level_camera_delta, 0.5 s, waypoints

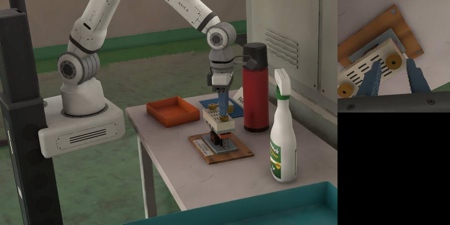R 121 604 1584, -1 100 0, -24 0 -97, 37. Camera 1553, -3 36 93, 100 8 0

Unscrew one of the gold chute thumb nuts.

R500521500
